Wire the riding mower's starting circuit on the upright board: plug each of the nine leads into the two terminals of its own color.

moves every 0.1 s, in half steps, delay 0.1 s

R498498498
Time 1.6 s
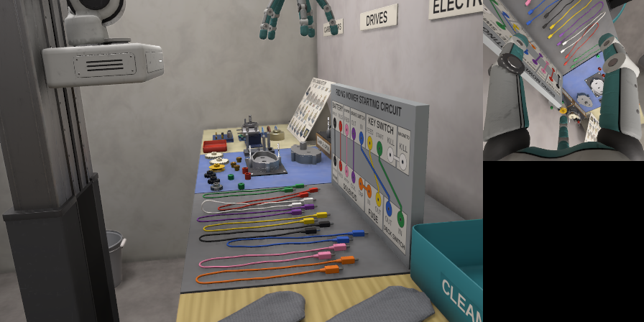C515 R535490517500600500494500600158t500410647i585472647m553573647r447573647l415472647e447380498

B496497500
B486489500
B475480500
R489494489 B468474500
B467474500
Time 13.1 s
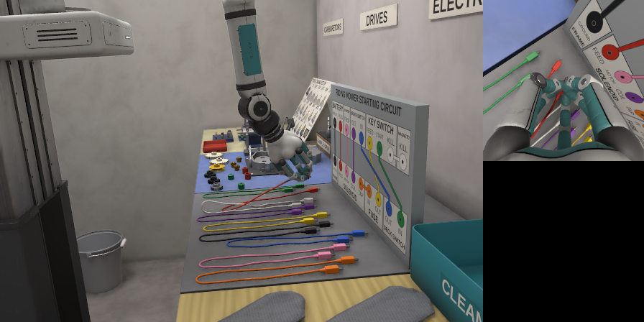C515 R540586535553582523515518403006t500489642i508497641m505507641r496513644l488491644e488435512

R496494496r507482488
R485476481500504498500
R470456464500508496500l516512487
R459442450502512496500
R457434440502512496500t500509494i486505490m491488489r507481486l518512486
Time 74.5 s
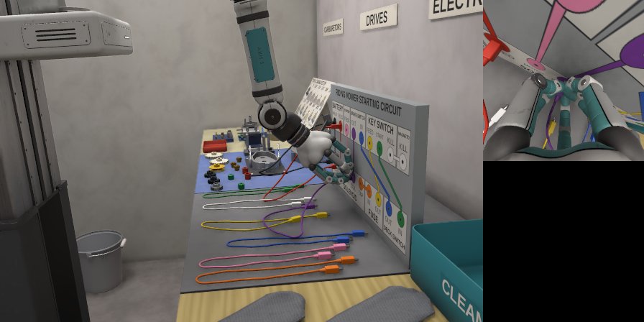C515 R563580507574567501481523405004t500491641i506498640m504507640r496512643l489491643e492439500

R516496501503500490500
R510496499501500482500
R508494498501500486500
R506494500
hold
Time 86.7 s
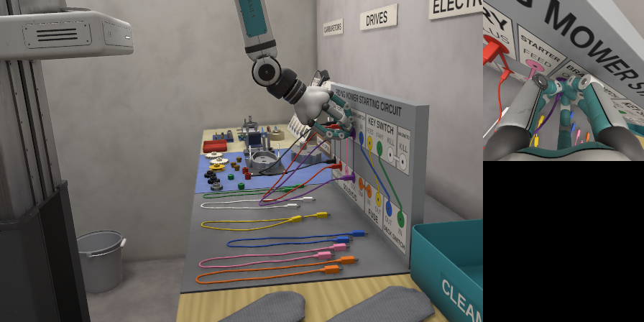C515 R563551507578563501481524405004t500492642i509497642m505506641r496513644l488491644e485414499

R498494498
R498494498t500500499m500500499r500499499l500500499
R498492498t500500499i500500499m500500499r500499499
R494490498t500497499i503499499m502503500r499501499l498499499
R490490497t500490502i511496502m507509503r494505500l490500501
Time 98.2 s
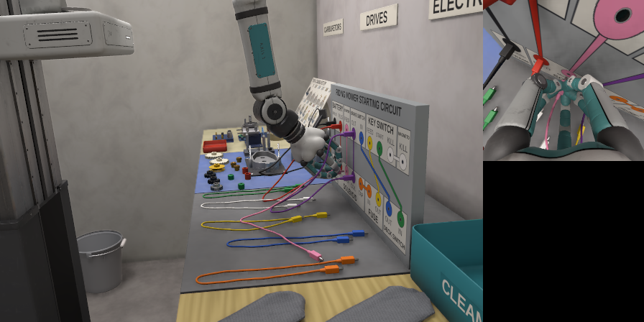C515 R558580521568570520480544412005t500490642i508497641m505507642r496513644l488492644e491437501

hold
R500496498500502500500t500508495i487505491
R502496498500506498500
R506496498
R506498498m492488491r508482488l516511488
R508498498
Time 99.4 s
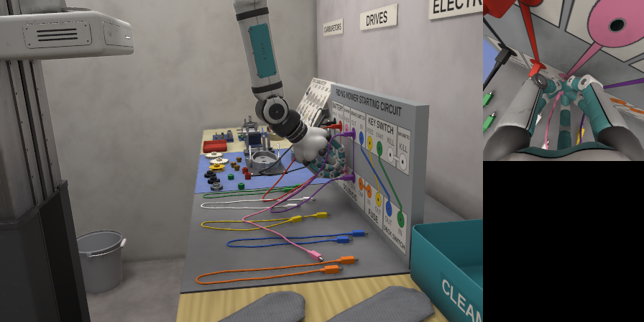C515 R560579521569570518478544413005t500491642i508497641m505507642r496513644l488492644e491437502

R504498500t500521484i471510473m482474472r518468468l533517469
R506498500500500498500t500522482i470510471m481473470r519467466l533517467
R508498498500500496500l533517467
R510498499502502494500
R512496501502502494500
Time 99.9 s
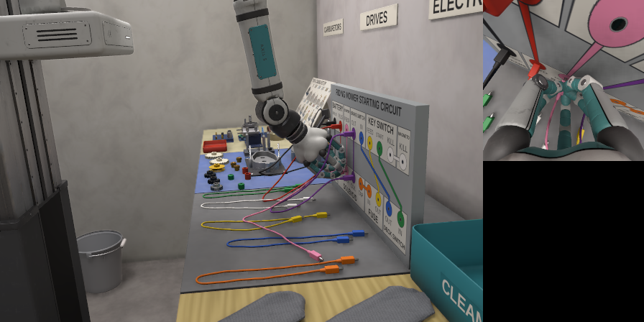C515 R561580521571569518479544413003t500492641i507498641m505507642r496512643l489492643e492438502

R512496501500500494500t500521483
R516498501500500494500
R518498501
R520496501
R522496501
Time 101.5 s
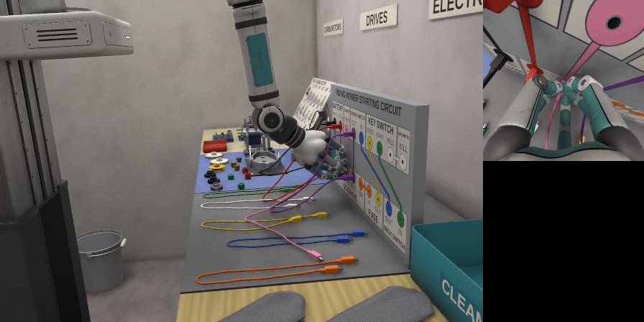C515 R562580521577562517481547414003t500493641i507498641m504507642r496513644l489492643e492442503

R498492498t500482505i516494505m510513504r490508502l488499502
R498492498t500482505i518494506m511515505r489510503l485499503
R496492498i517495506r488509503l484499504
R498490496i517495505r491506502l491500502
R496490496i516495505r497501501l497500501
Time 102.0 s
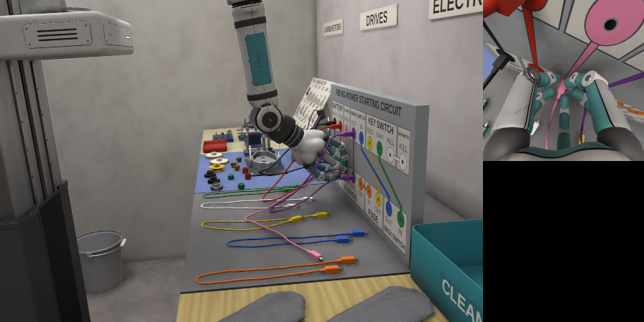C515 R561578521577561517482547414036t500474646i517495644m515521646r485522646l474491647e491441503

R488484493i516494505r500499500l501501500
R478476493500502500500i515495504
R460468492500506502500
R444462495498512504500i502499500
R432450496498516506500i494502499
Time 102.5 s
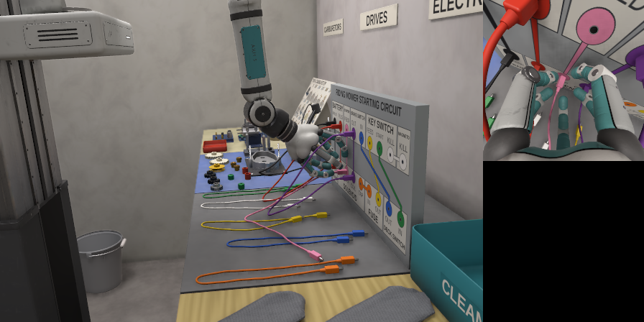C515 R555573519577562514478547414039t500473647i534489648m515522646r483522647l474492647e489432506

R428436498498520506500i492503498
R432424496498520506500i493502499r501500500
R440420491498520508500i496501499
R455432474498522508500
R469450450498522508500
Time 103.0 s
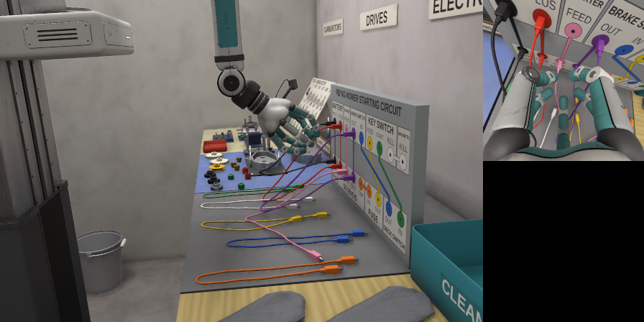C515 R538554517575567499461543419038t500473647i526491647m516522646r484522647l474492647e478410512

R480474425498520508500
R489490405498520506500
R494498397498522506500
R494498397498520506500
R494498397498520506500
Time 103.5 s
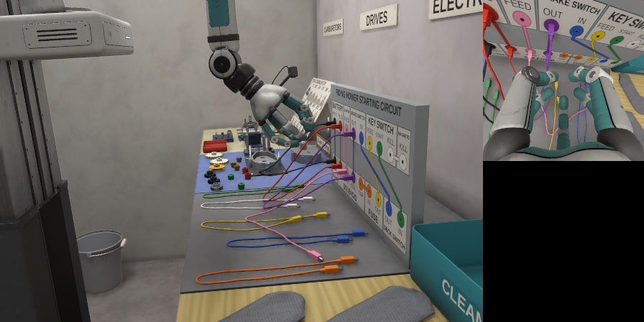C515 R534550494568571483443538428038t500473647i526491647m516522646r484522647l474492647e480404499

R494498397498522506500
R494498397498522508500
R494498397498520508500
R494498397498520506500
R494498397496520506500
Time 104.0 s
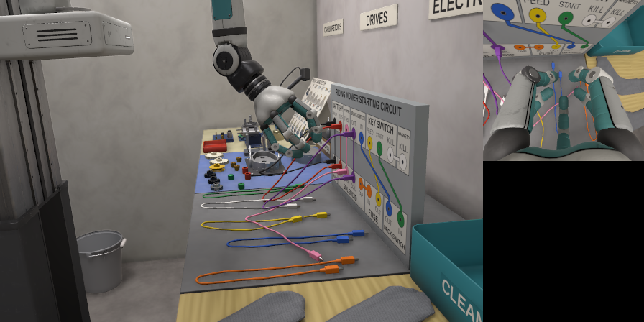C515 R533550466559575470427533439038t500473647i526491647m516522646r484522647l474492647e481402482

R493502401496520506500
R495510410498520506500
R496534434498522508500
R496560460498522508500
R499582484498520506500
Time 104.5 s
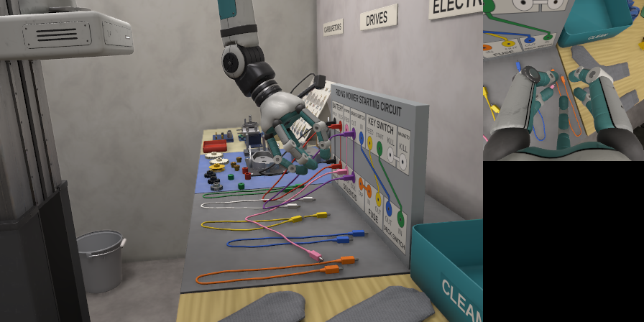C515 R532556442547578457415526454038t500473647i526491647m516522646r484522647l474492647e485409471

R500594498498520506500
R500600502498520506500
R498598502498518506500
R498588502498514504500
R498574500498508502500
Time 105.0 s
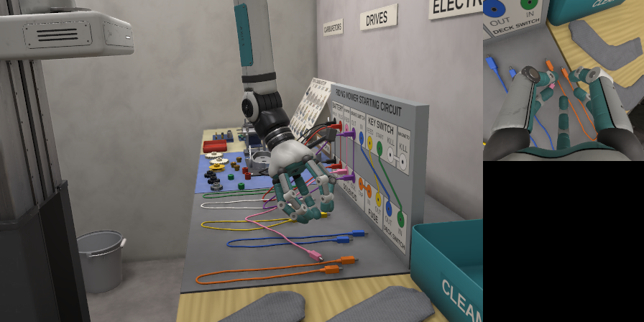C515 R532582441533579448407520470038t500473647i526491647m516522646r484522647l474492647e494435475

R498550500
R498528500
R498510500502500500500
hold
hold
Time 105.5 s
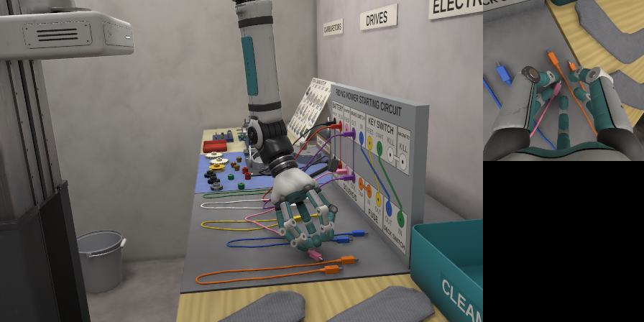C515 R532592441531579447406519473038t500473647i526491647m516522646r484522647l474492647e495442475

hold
hold
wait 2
R498508498
R498518496
R498520498
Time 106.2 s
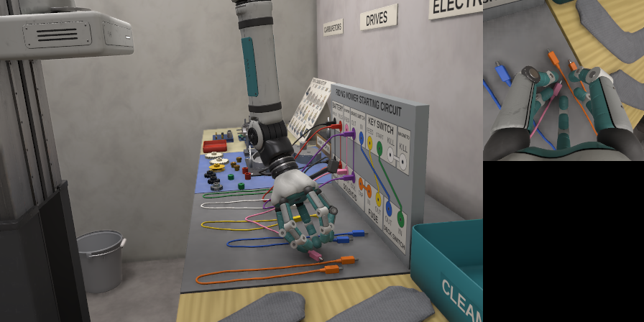C515 R531594441531579447406519472038t500473647i526491647m516522646r484522647l474492647e495444475

R500516498
R498512500
hold
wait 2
R500502498t500504500i497501500m498497500r501497500l503501500
R500504498t500507500i493502500m496494500r503494500l506502500
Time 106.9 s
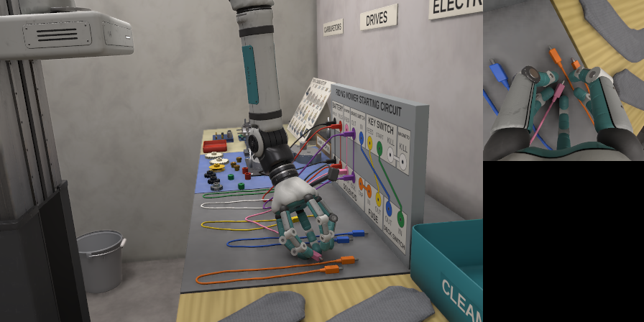C515 R532597441531579447406519472038t500473647i526491647m516522646r485522646l475492646e495447475

R498506498t500510500i490503500m495492500r505492500l509503500
Rt500505500i495502500m497496500r502496500l504502500
R498504498t500505500i494502500m497496500r498501501l498500501
Rt500503499i496502498m498497498r501496498l503503498
Rt500510494i486505491m491488491r507487492l513506492
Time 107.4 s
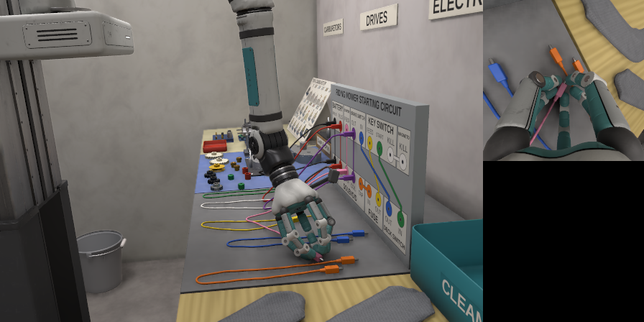C515 R532598441531579447406519472021t500483647i517494647m511515647r491517646l483493646e495448475

R498498498t500516489i477508483m486480483r513478484l524510484
R498482498t500517488i476507482m485480482r514476481l526511481
R498462500t500516489i478507483m487481483r513475480l525513480
R498444500l524514480
R498436500t500510494i486505490m491487490r508481487l518512487
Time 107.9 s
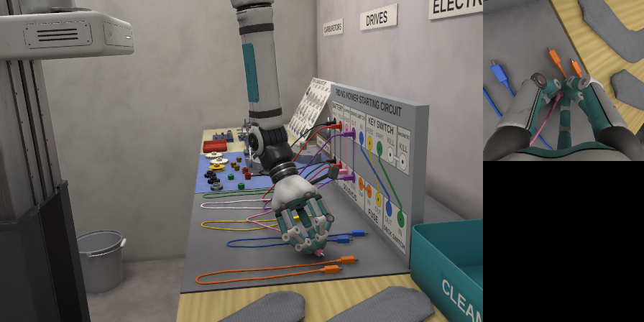C515 R532593441531579447406519472006t500490642i507497641m505508641r496513643l489492643e495441475

R498458498t500508495i489504492m492489492r506483489l515511489
R498486498
R498498498498502500500i488504491m492489491l516511488
hold
R498500500500500500500
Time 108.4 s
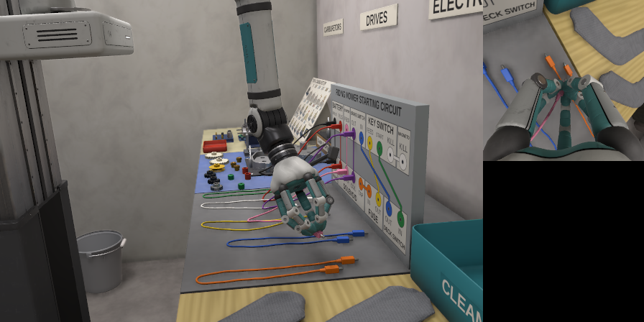C515 R532586441531579447406519473006t500490643i508497641m505508641r496513644l489492644e494436475

R494498502l516512488
R477486513500494500500
R456472530500486498500
R440460543500482498500r506482488
R433456552498478498500
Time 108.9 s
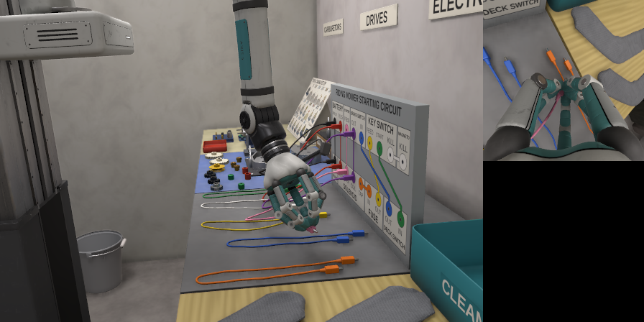C515 R525582446535578449408520466007t500490643i508497641m505508641r496513644l488492644e493430479

R444458565498478498500t500510494i486505490m491488490r507481487l517512487
R458462576498478498500t500512492i484506487m490485487r509478484l520514484
R471464585498478498500t500514490i481506485m488483484r510476481l522515481
R477466589498478498500t500515489i480507483m487482483r511475480l524515479
R481466591500476498500
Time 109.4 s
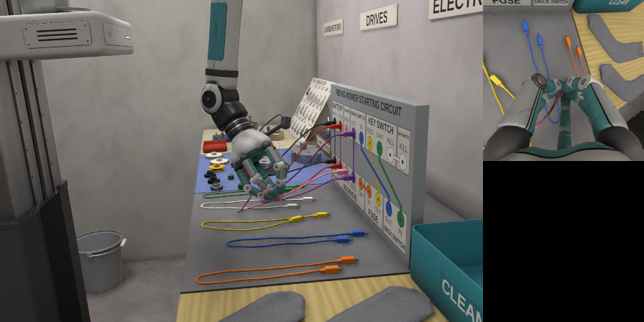C515 R513571466547577456418521447006t500490642i507497641m505508641r496513643l489492644e488421497

R481466591500476498500t500512491i483506486m489484486r509478483l521514482
R481466591500478498500t500513491i482506486m488483485r510476482l522515481
R481466591498478498500t500508495i488504492m492488491r506481488l516513488
R481466591498478498500m492489491r505482488l515513488
R483466589500478498500
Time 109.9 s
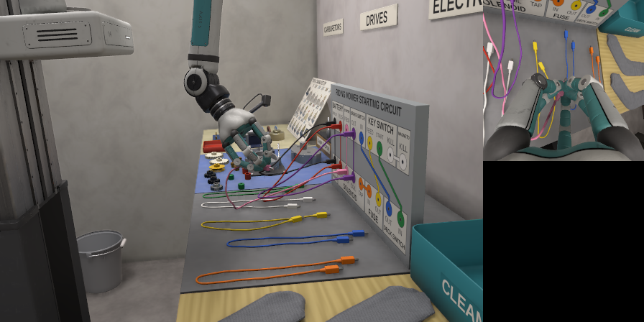C515 R508562493557575467432521430006t500490642i508497641m505508641r496513644l488492644e477412518

R500466580500476498500
R522466567500476498500
R551468549500478498500t500509494i487504490m491487490r506480487l517513487
R574468534500478498500
R587468527498476498500
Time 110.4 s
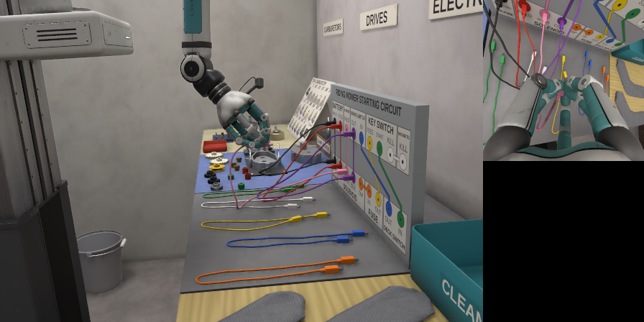C515 R515553512564574480449522417006t500490642i508497641m505508641r495513644l488492644e470405520

R591468525498476498500
R591472523500478498500m492488490
R589482521500478498500t500510493i486505489m491487488r507479485l518514485
R589500513500478498500t500511492i484505488m490486487r508478484l519515484
R588516507500480498500t500512492i483506487m489485486r508477483l521515483
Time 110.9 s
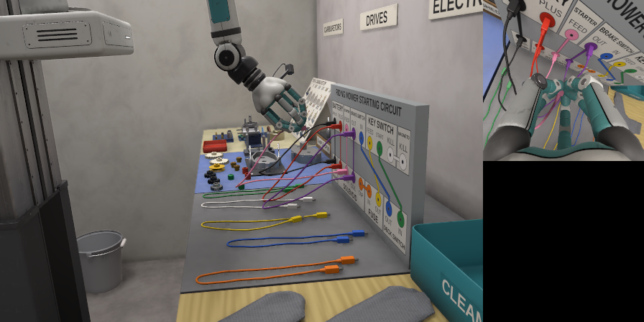C515 R538547519568573492466521408006t500490642i508497641m505508641r495513644l488492644e473403513

R578518502500484498500t500514490i480507484m488482483r510474480l523516479
R562512501500490498500l524516479
R540504500500494498500m487482483
R522498499t500514490
hold
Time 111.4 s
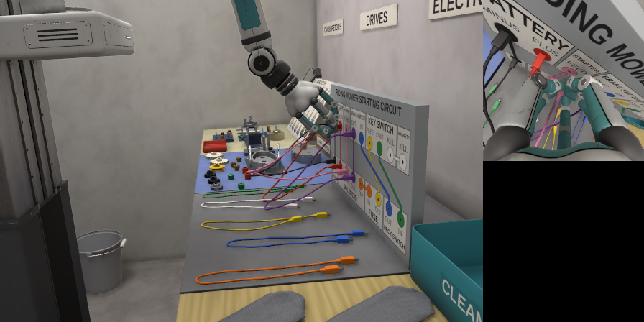C515 R558551522570572500479521405006t500490642i507498641m505508641r496513643l488492644e481411508

Rt500510494i487504490m491487490r506480487l517515486
R498498498t500508495i489504492m493489492r504481489l515514488
Rm493489491r504481488
hold
hold
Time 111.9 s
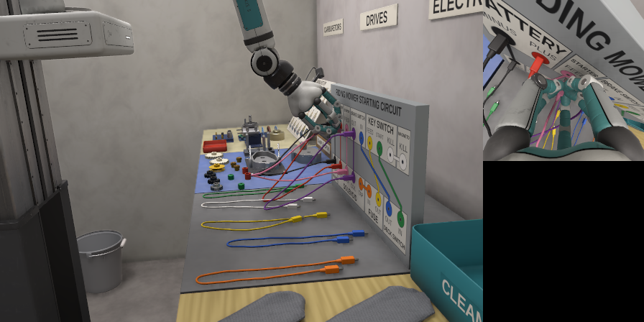C515 R559551521570572500479521405006t500490642i508497641m505508641r495513644l488492644e481411508

hold
R498498496
hold
hold
hold
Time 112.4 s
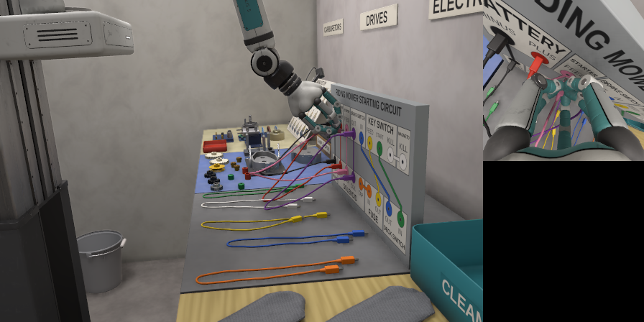C515 R559551521570572500479521405006t500490642i508497641m505508641r495513644l488492644e481411507

hold
hold
hold
R500496498500500498500
R502494498502498496500
R506496498
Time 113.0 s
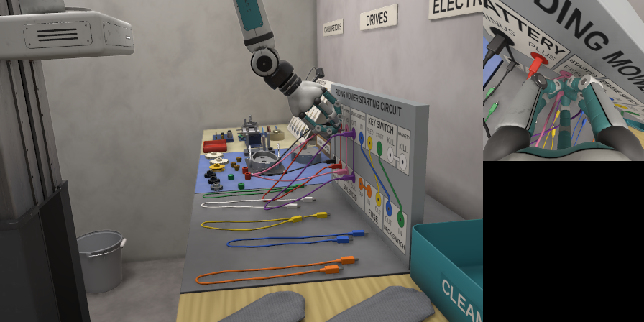C515 R559551521571571501479522405006t500490642i508497641m505508641r495513644l488492644e481411507

R508498498500500498500
R508498498r504480488
R506498498
Rt500509494i487504490m492488490r505479486l516515486
Rt500511492i484505488m490485487r507477483l519516483
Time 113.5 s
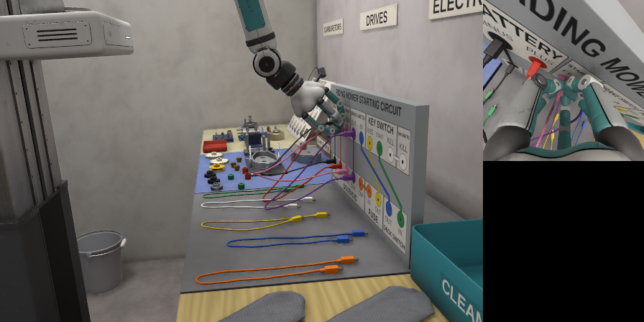C515 R561551521571570501480522405006t500490642i507498641m505508641r495513644l488492644e481412507

Rt500514490i481506485m488483484r509474480l522517480
Ri480506484m488482483r510473479l523517479
Rt500518487i476508479m485478478r512470474l527519474
R504496498t500520483i473509474m483475473r515467469l531520468
R506496498500500498500t500521483i473509473r515467468
R508498498500500496500r518469468l533516468
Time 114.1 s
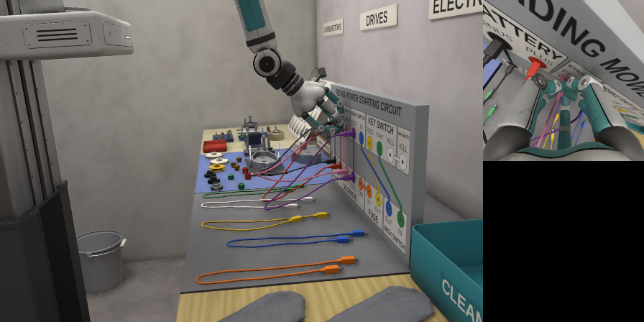C515 R561551521571570501480522405005t500492641i506499640m504508641r496513643l488492643e482412507

R510498499500500494500i473508474m483475472
R510498499500500494500l532517468
R512498499500500494500
R516498499500500494500m483475473
R518498501500500494500
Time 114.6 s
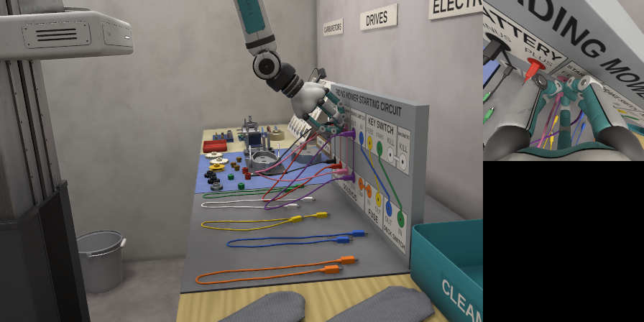C515 R562551521573568501480522405004t500492641i506499640m504508640r496513643l489492643e482413507

R520496501
R520496499
R520498499
R522498499502500496500
R518496499503500488500
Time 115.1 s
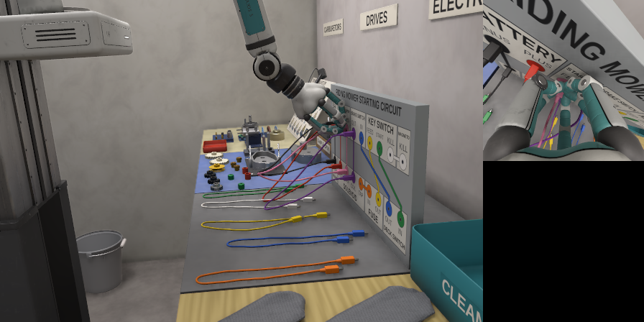C515 R563551521574567501481523405004t500492641i506499640m504508640r496513643l489491643e482414507

R514496499501500480500
R510498499501500484500
R506496498
R506494498
hold
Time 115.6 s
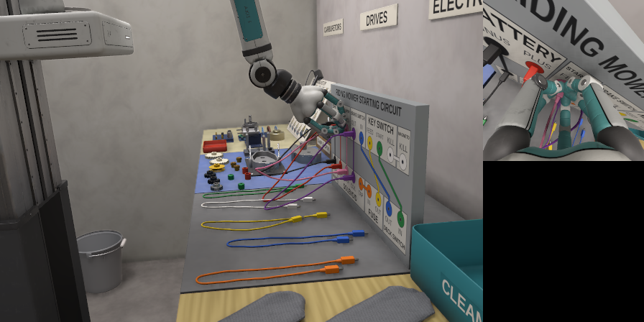C515 R563551521580560502483525405004t500492641i506499640m504508640r496513643l489491643e483416508

hold
hold
hold
hold
R506496498501500484500
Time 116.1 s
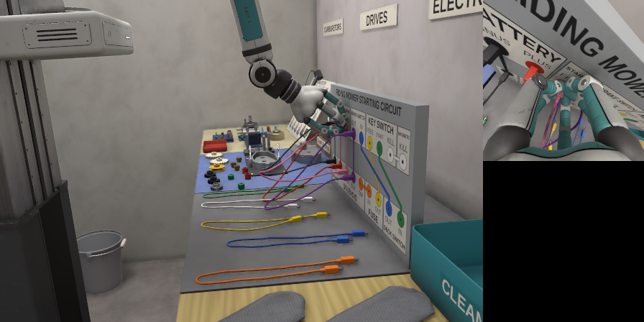C515 R563551521580560502483525405004t500492641i506499640m504508640r496513643l489491643e483416508

R506496498501500476500
R510496499501500490500
R514492499500502506500
R514490499500502508500
R512492499502500504500
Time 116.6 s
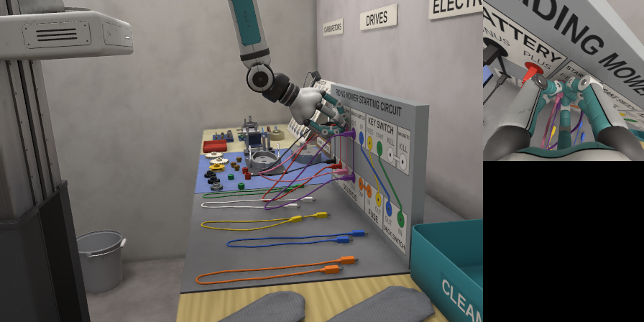C515 R563551521582558501483525405004t500492641i506499640m504508640r496513643l489491643e483418509

R508492498502500498500
R504494498500500494500
hold
R504494498
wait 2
R500494498t500516487i476507478m485478477r516472473l529515473
R498494498t500503496i491502493m494490492r507485488l514509488
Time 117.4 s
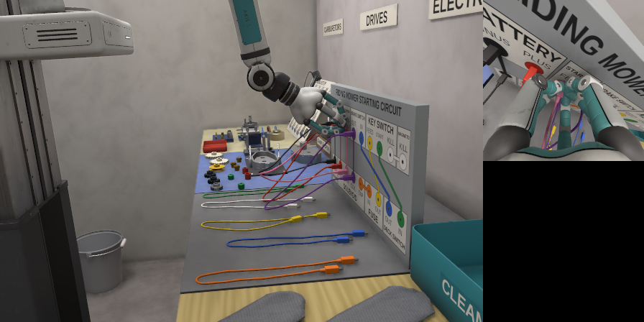C515 R563551521582557502484526405004t500492641i506499640m504507640r496513643l489491643e484418509

R498494498t500487504i511496505m507508504r494503501l494501501
R498492498t500482505i519494506m512514506r489510503l486499503
R496492498t500484505i518494506r489510503l485499503
R498492498i519494506r489508503l485500503
R500492498t500495502i518494506r496503502l494501502
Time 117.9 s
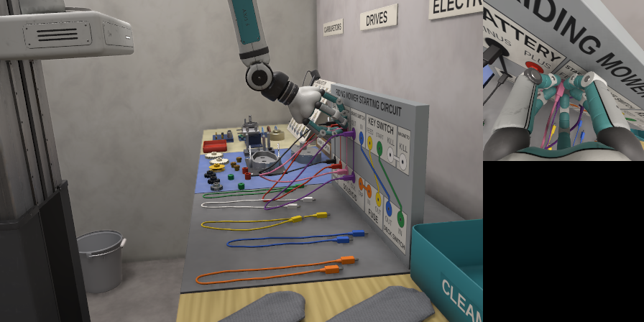C515 R562550521583556502484526405034t500475646i516495643m514519646r486521646l477491646e483417509

R498488498i518494505r499500500l499501500
R490482497t500499500i518494505r501499500l502501500
R478474497t500501500i517494505m500501500
R460468496502502502500
R446464493502504506500t500501500l501500500
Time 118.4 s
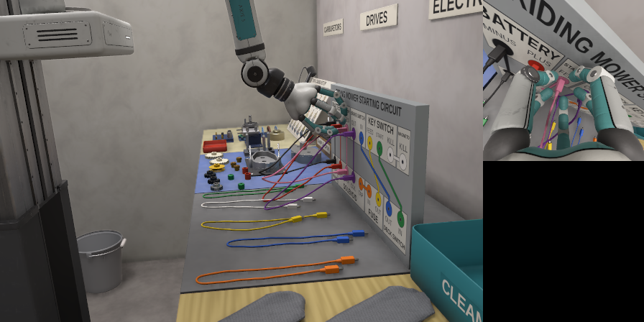C515 R558546521583556502484526405039t500472647i533489648m516521646r484522647l474492647e480411509

R439466477500504508500i494502499
R444472455500504508500i490503498
R464488428501506510500i490503498
R481504407501506510500
R488510397501504510500i497501499
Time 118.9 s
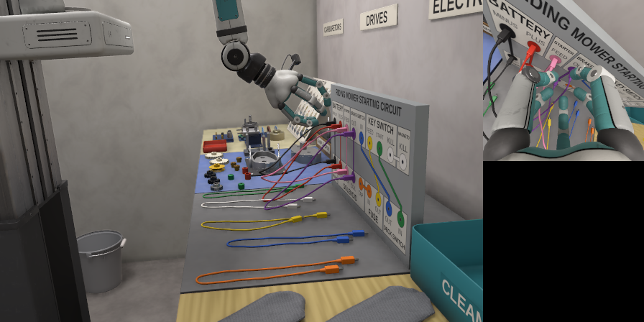C515 R546540512579562499478526406038t500473647i529490648m516522646r484522647l474492647e476402504

R488510397502504508500
R488510397500506508500
R490510397500506508500
R490510395501506510500
R488512395501506510500
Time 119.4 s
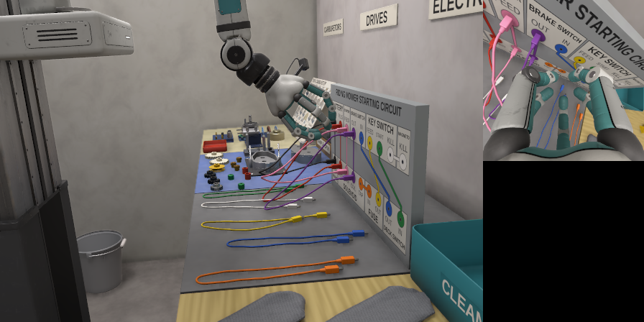C515 R543544481572569496471524407039t500473647i526491647m516522646r484522647l474492647e480400480

R488512395500504508500
R490512397500504508500
R490510397501506510500
R490510397501506510500
R489514401500506508500
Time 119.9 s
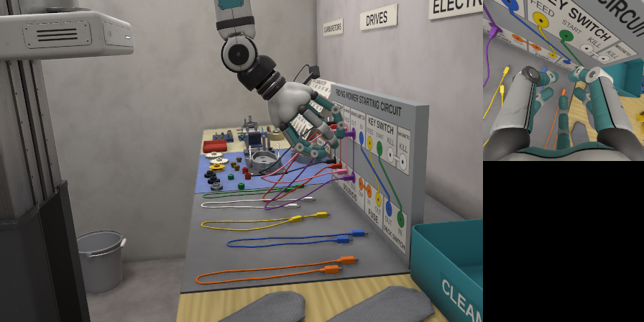C515 R541547455566575493466522409039t500473647i526491647m516522646r484522647l474492647e479401464

R493522411500506508500
R501542436501506510500
R508566462501506510500
R515586485500504508500
R516594497500504508500
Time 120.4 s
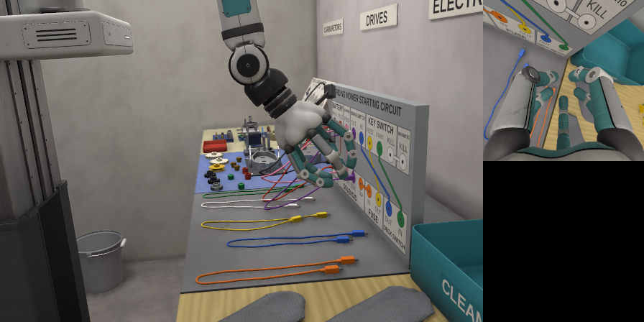C515 R542560434558581491459519411039t500473647i526491647m516522646r484522647l474492647e482414449

R516598503500506508500
R516596503500506508500
R512588503500504506500
R506574500500502504500
R500550500
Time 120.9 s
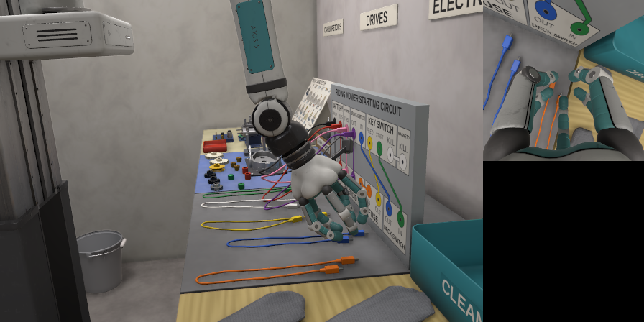C515 R546587435552585488454516413039t500473647i526491647m516522646r484522647l474492647e490437450

R498526502
R498510502
hold
hold
hold
